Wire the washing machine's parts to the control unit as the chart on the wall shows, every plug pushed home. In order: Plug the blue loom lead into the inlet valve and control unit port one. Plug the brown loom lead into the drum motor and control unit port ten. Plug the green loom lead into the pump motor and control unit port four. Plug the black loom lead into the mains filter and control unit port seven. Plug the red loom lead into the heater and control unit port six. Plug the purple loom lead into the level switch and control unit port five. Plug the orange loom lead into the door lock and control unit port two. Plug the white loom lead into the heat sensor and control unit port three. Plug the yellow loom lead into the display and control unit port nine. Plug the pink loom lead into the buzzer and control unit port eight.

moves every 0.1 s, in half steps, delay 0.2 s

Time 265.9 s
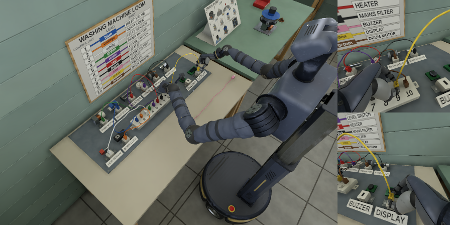C554 R562784550455575453426498567005t516533624i516561626m507545563r490543556l478542551e658743501 L508783500529588539578502437004t515467624i516439626m507455563r490457556l478458551e537739388

R500508498 L497508495t501485495i501516494
R500510498t500514495i502485494 L495510495t501482494i502519493
R500510498t501517494i503482493 L496512493t502479493i503521492
R502512499t501519493i503480492 L498514493t502476491i504524490
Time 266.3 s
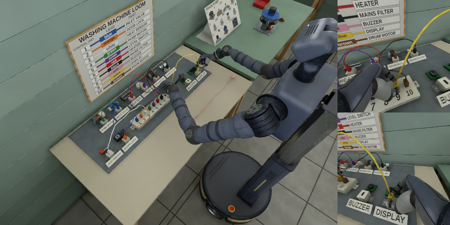C554 R562784550454575453426497567005t516533624i516561626m507545563r490543556l478542551e658743501 L508784500529587539578503437004t515467624i515439625m507455563r490457556l478458551e537739388

R502514499t501522492i504477491 L498514493t503474490i505526489
R500514498t501524490i504475489 L497514495t503472488i503529487
R498512500t501526489i500474487
L500514498498500500500
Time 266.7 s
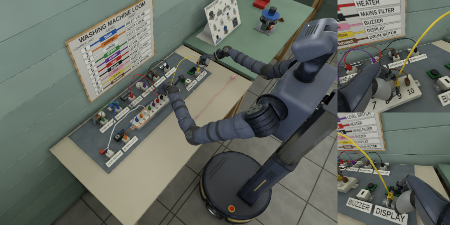C554 R563786550454575453426497567004t518533624i525559626m507545563r490543556l478542551e658743501 L508784499529587540578503437004t517466624i518440626m507455563r490457556l478458551e537739387

R500512500500500498500t502526489i503475488
hold
R502512500
hold
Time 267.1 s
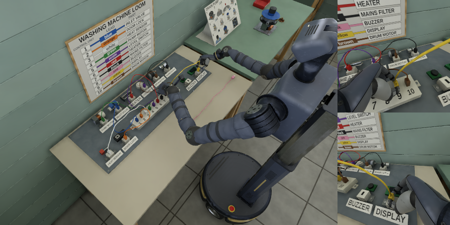C554 R562785550454575453426497567004t516534624i516560625m507545563r490543556l478542551e657743501 L508784499529587540578504437003t516466624i516439626m507455563r490457556l478458551e537739387

hold
hold
hold
hold
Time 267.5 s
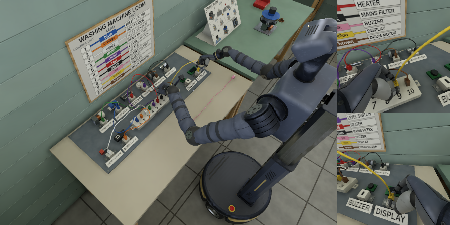C554 R562785550454575453426497567004t516534624i516560625m507545563r490543556l478542551e658743501 L508784499529587540578504437003t516466624i516439626m507455563r490457556l478458551e537739387

hold
hold
hold
hold
